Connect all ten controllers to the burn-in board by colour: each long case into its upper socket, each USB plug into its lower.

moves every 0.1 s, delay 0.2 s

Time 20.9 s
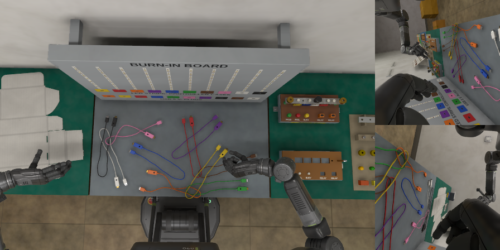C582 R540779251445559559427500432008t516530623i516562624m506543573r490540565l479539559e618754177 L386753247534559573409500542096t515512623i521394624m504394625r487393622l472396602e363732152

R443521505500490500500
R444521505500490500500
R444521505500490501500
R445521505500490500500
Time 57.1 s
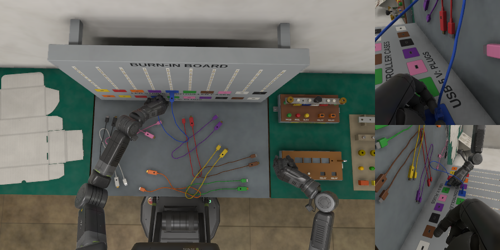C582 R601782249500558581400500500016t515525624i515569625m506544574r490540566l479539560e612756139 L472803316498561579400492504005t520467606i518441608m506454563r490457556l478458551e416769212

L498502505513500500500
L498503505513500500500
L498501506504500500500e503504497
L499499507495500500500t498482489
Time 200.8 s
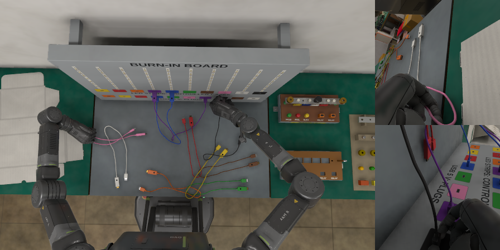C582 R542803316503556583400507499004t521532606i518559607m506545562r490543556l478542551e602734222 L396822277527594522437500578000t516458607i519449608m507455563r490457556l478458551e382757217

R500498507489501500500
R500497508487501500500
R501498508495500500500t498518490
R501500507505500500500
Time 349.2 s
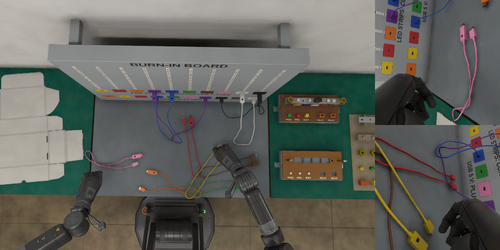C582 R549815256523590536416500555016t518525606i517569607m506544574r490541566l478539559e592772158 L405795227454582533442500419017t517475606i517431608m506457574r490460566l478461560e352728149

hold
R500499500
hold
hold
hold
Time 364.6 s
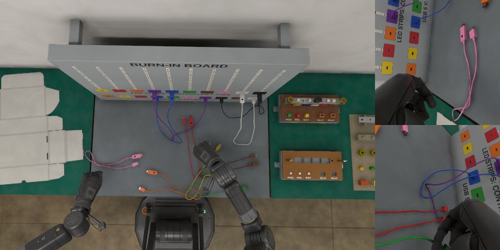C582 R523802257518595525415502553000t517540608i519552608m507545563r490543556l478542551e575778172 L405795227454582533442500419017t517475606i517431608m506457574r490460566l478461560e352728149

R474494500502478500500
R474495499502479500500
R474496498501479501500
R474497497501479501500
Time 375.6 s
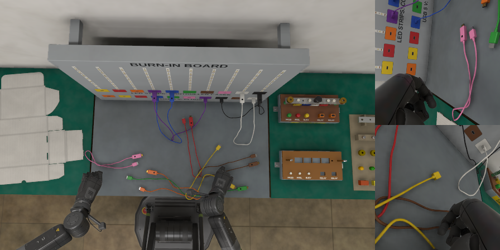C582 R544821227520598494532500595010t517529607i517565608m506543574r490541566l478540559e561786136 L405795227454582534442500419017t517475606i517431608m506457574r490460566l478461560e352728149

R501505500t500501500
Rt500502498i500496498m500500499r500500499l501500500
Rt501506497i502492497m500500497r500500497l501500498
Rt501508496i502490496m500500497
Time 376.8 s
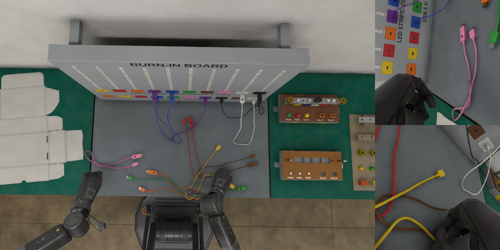C582 R544823227520598494532499595000t517537606i519555607m506543574r490541566l478540559e560786136 L405795227454582534442500419017t517475606i517431608m506457574r490460566l478461560e352728149

Rt500504500
Rt500505499i500499500
Rt501504497i501496498m500501500
Rt502508494i502492495m500500497r500500497l501500498
Rt502512492i503487493
R501502500t502513492i502488493m500500497r500500497l501500497
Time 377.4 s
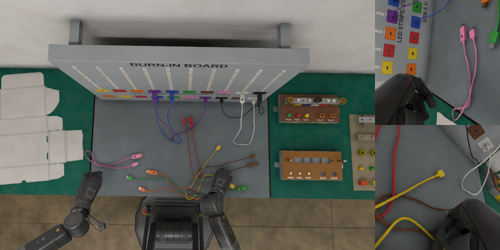C582 R543823227520598494532499595000t517540607i519554608m506543574r490541566l478540559e560786136 L405795227454582534442500419017t517475606i517431608m506457574r490460566l478461560e352728149

R500499499m500500497r500500497
R501494499m500500497r500500497l500500498
R501489500t502512493m500500497r500500497l500500498
R501486502t501508495i501492496m500500497r500500497l500500498
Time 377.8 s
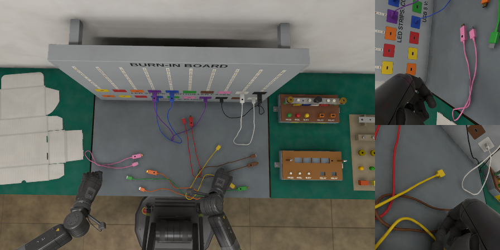C582 R544823227520598494532499595000t517541606i519553607m506543570r490540563l479540556e560786136 L405795227454582534442500419017t517475606i517431608m506457574r490460566l478461560e352728149

R501491501t501505497i501495498m500500497l500501498
Rm500500497r500501497l500501498
Rm500500497l500501498
Rm500501498l500501498
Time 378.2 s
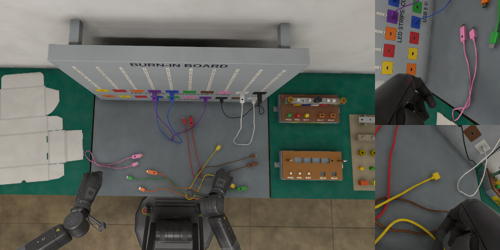C582 R544819226520598494532499595000t517540606i519552607m506543566r490540559l479540554e560786136 L405795227454582534442500419017t517475606i517431608m506457574r490460566l478461560e352728149

Rr500501499 Lt500501500i500499500
R501497503499496500500t501508495i501493496m500501499 L509500500500502500500t499507500i499494500
R500493504499492499500t501509495i501492496r499501499 L520501498500504500500t498512504i498488504
R499490506499487499500r499501499 L533502496500507500500t498515512i498484513
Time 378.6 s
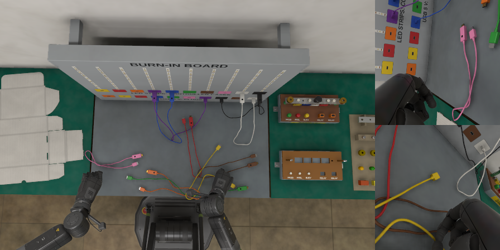C582 R544819226520598494532500595000t517540607i519552608m506544563r490542557l478541551e560786136 L405795227454582534441500419018t517476606i517430608m506457574r490460566l478461560e352728149

R497490506500483498500 L542503494499510500500t499514515i499483516
R497491508500481498500i502492495 L549504493499513499500t500515512i500487511
R496493508500480498500 L555505492499516499500t503511506
R496494508499480498500 L557505492499519499500t502507502i500496501
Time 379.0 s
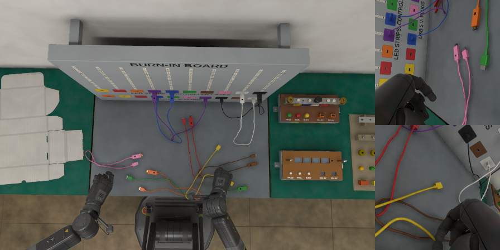C582 R543816228523597497513500599000t517540607i519552608m506545563r490542556l478541551e565785138 L418797225458582538433500426046t515494620i515409623m506457574r490460566l478461560e356738149

R496495508500480498500 L557504492499521499500t500503501
R496496509500481498500 L555504492499522499500t499502500
R496498509500481498500 L553505492498521499500t498501500
R495498509501480498500e525489512 L551505492498521499500
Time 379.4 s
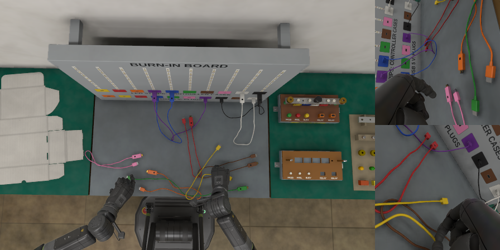C582 R541813232527596504484500599000t517540607i519552608m506545563r490542556l478541551e576782142 L443799221471583547415500448059t516503624i515403625m506457574r490460566l478461560e366756153

R495498508501480498500 L549505493498521499500
R495498508501481498500 L549505493498521499500
R495498509501481498500 L550504493498521499500
R495498510501480498500 L551504492498521499500
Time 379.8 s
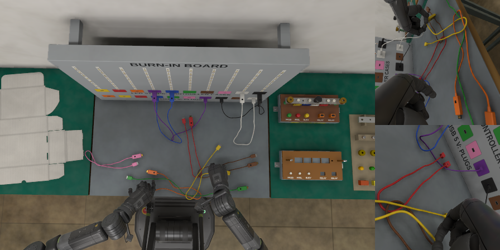C582 R539812235528595512461500592000t517540607i519552608m506545563r490542556l478541551e583779146 L461801219484584551404499471059t515504624i515403625m506457574r490460566l478461560e372763159

R494499510501481499500 L552504492498521499500
R494499510501483499500 L554505492498521499500
R493499510501486499500 L554505492498520500500
R495499508501490499500 L552506492499517500500
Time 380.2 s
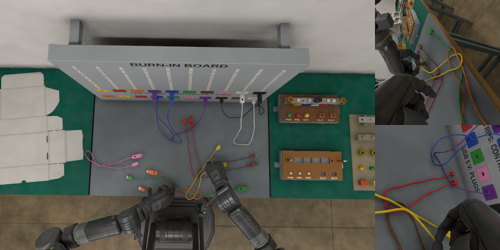C582 R537812239526594520439500579000t517540607i519552608m506545563r490542556l478541551e590774152 L482803216499586552400500499059t515504624i515403625m506457574r490460566l478461560e383770170

L546508492499514500500
L538512493499511499500
L528516495499509499500
L517519497499506500500
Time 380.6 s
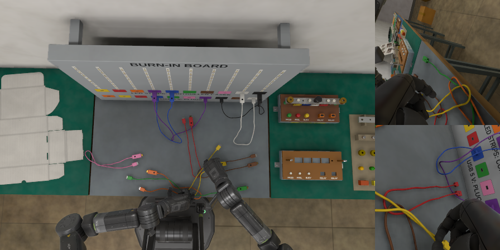C582 R535812241525594524430500571000t517540607i519552608m506545563r490542556l478541551e593772156 L504806212511586549403499523059t515504624i515403625m506457574r490460566l478461560e400775182

L507519499
L501514500
hold
hold
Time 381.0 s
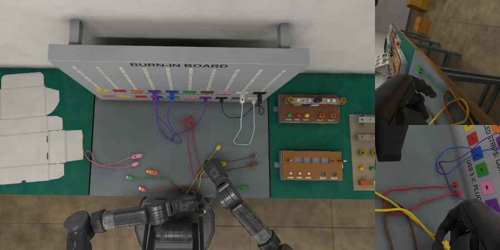C582 R535812241525594524430500571000t517540607i519552608m506545563r490542556l478541551e593772156 L508813211513587548404499528059t515504624i515403625m506457574r490460566l478461560e404776183

hold
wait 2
R498499500
hold
hold
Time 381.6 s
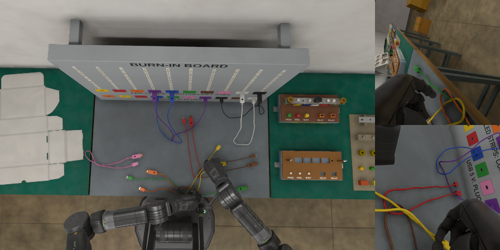C582 R535812241525594524430500572000t517540607i519552608m506545563r490542556l478541551e593772156 L508814212513587548404500528059t515504624i515403625m506457574r490460566l478461560e404777182

R499499500
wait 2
L500503500500499499500t500501500i500499500
R499499500 L502507500500498499500
L502510500i500499500
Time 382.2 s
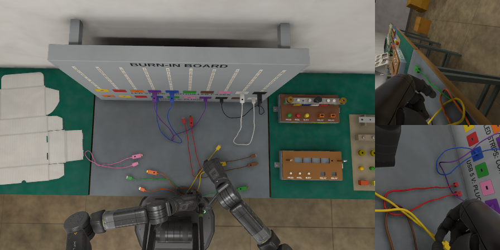C582 R535812241525594524430500572000t517540607i519552608m506545563r490542556l478541551e592772156 L508814212513587548404500528059t515504624i515403625m506457574r490460566l478461560e404777182

L501510501500499500500
L499510501
L499508501
L499505500
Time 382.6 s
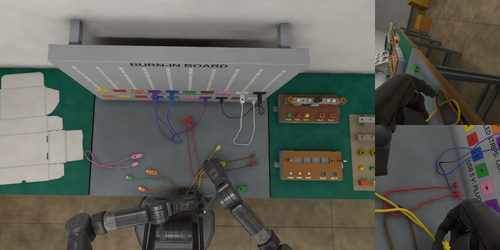C582 R535812241525594524430500572000t517540607i519552608m506545563r490542556l478541551e592772156 L509817212513587548403500526061t515505624i515401625m506457574r490460566l478461560e405778181

R499498501
R496494502 Lt501499500
R493487505500499500500 L499503501t502499500i501500500
R490480507500498500500
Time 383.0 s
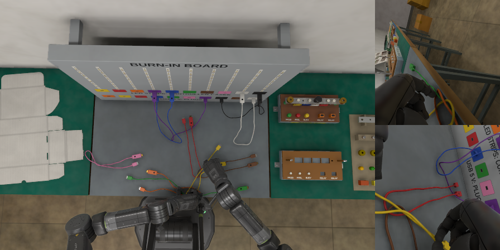C582 R535812241525594524430500572000t517540607i519552608m506545563r490542556l478541551e592772156 L509819212513586549403500526062t514506624i514402625m506457574r490460566l478461560e405778180

R488476509500498499500 Lt503499501i502500501
R486471511501497499500
R484466512501496499500 Lt503498501
R484459513501495499500 Li502499500
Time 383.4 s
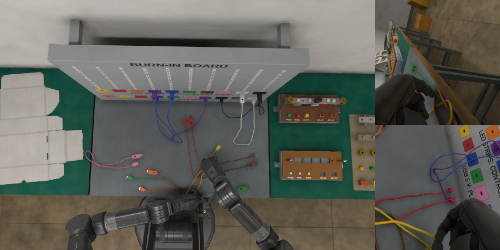C582 R532805243525594525429500570000t517540607i519552608m506545563r490542556l478541551e591772161 L509819212513586549403500526062t514506624i514402625m506457574r490460566l478461560e405778180

R484455514501495499500 Lt502498501i501499500
R485450515502494498500 Lt501493501i500505501m500500499r500500499l501500499
R487446515502493498500 Lt501488502i500510502m500500497r500500497l501500497
R490444515502493498500 Lt501481502i501517502
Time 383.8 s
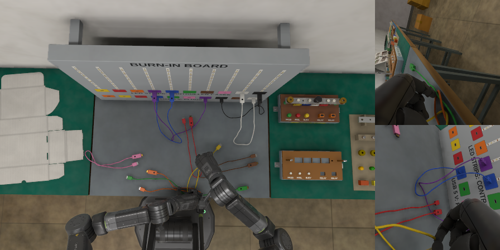C582 R526790248524593528425500566000t517540607i519552608m506545563r490542556l478541551e588771172 L509819212513586549403500526061t514506624i515402626m506457574r490460566l478461560e405778180

R493442515502493498500 Lt502479502i501519502m500500497r500500497l501500497
R494442514502492499500t502511493i502490494 Lt503485501i502513501m500500497r500500497l501500497
R495442514502492499500t502513492i502489493 Lt503493500i501506500m500500497r500500497
R495443514502493499500t502515491i503487492 Lt503498500i501500500m500500497r500500497l500500498
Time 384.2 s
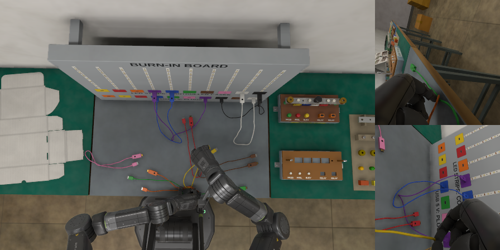C582 R522769254524591533419500558000t517540607i519552608m506545563r490542556l478541551e584765189 L509819212513586549403500526046t512495626i514412628m506456571r490460563l479461557e405778180

R494442513503493499500t503517489i503486490 Lt504501500i501497500m500500497r500500497l500500498
R494445512502494499500t503518488i503484489 Lt504503500i501496499m500500497r499499498l500499498
R495450511502495499500i503485489 Lt504504500i501494499m500499498l500499499
R496457510501496499500e496466524 Lt503506500i500493499m500499500r499498500l500499501
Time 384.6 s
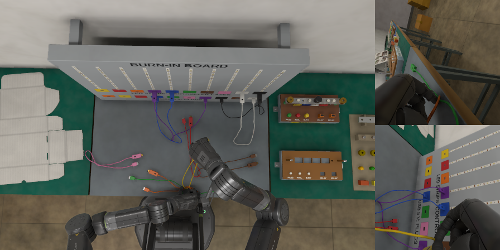C582 R519747259522590538413500550000t517541607i519551608m506545563r490542556l478541551e581754204 L509819212513586549403500526043t512493626i514414628m506456567r491460559l479461554e405778180

R497463509501497499500t503518487i503484488e499467519 Lt503505499m500500502r500499502l500500502
R498470507501498500500e500473514 L498503499t503505499m500501503r500500503l500500503
R497476505t503517488i503485489e501478510 Lt504506499i501496499m500501504r500500503
R497485502500499500500t503515490i503487491m500501500r500501499 Lm500500504r500500503l501501503
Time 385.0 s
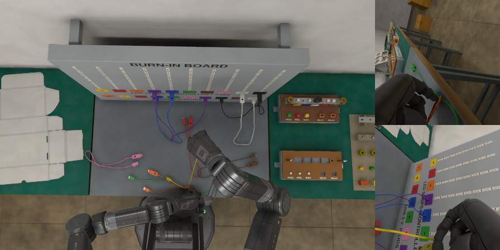C582 R518729263521589541410500544000t517541607i520551607m506545563r490542556l478541551e578741214 L509819212513586549403500526048t511495626i514408627m506456566r490459559l479460554e405778180

Rt502511493i502491494m500501499l500501499 Li501498499m500500504r500500503
Rt502509495i502492496 Ll500501502
Ri502492495 Lt504503500r500500502
Rm500500501 Lt504502500m500500501l500500501
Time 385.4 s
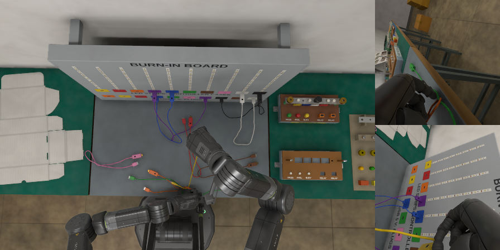C582 R517723265520589542410500543000t517541607i519551607m506545562r490543556l478542551e578735217 L509819212513586549403500526052t511497625i515405626m506456571r490459563l479461557e405778180

Li500501500
R500498500l501499501
R501495503
R503491505
